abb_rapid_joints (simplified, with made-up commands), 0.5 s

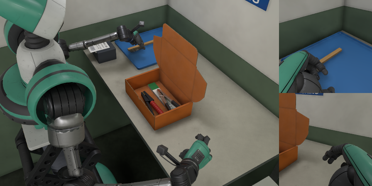R joints -10 19 44 110 87 -78 -27, 389 -377 141, 29 61 -74, 90 9 42, 66, tips 15 6 124, 24 87 126, 6 88 125, -10 40 66, -22 39 60. L joints 22 36 -19 98 0 -75 103, 589 354 87, 52 -15 -84, -33 -94 -3, 17, tips 15 -25 124, 15 -69 125, 6 -44 74, -10 -40 66, -22 -39 60. Torso joints 330. Base. Camera -45 -823 957, 34 65 -68, 88 -47 -1
T_ROB_R: MoveAbsJ [-9.8,19.0,43.7,110.2,86.7,-78.3,-27.1], v10, fine, tool0;
T_ROB_R: g_MoveTo 66.0;
T_ROB_R: Set_thumb [15.0,6.4,124.3];
T_ROB_R: Set_index [23.8,87.2,125.5];
T_ROB_R: Set_middle [6.0,87.6,125.3];
T_ROB_R: Set_ring [-9.9,40.3,66.1];
T_ROB_R: Set_little [-21.6,39.1,59.7];
T_ROB_L: MoveAbsJ [22.2,35.8,-19.0,97.6,-0.4,-75.3,102.5], v10, fine, tool0;
T_ROB_L: g_MoveTo 16.9;
T_ROB_L: Set_thumb [15.0,-24.5,124.0];
T_ROB_L: Set_index [15.4,-69.3,125.1];
T_ROB_L: Set_middle [6.3,-43.5,74.1];
T_ROB_L: Set_ring [-9.7,-40.2,66.4];
T_ROB_L: Set_little [-21.7,-39.0,59.9];
Set_torso [330.2];
Set_base [0.0,0.0,0.0];

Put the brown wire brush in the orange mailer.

T_ROB_R: MoveAbsJ [-9.8,19.1,43.8,110.3,86.7,-78.3,-27.0], v10, fine, tool0;
T_ROB_R: g_MoveTo 66.5;
T_ROB_R: Set_thumb [15.2,6.0,124.3];
T_ROB_R: Set_index [23.7,87.4,125.5];
T_ROB_R: Set_middle [6.0,87.8,125.3];
T_ROB_R: Set_ring [-10.0,40.1,66.6];
T_ROB_R: Set_little [-21.2,38.6,59.0];
T_ROB_L: MoveAbsJ [35.1,29.9,-18.1,72.9,-8.7,-73.3,112.5], v300, fine, tool0;
T_ROB_L: g_MoveTo 17.3;
T_ROB_L: Set_thumb [15.3,-24.3,123.9];
T_ROB_L: Set_index [15.2,-69.6,125.1];
T_ROB_L: Set_middle [6.2,-43.6,73.5];
T_ROB_L: Set_ring [-9.8,-40.4,66.1];
T_ROB_L: Set_little [-21.4,-39.4,59.7];
Set_torso [329.3];
Set_base [0.0,-0.1,0.0];
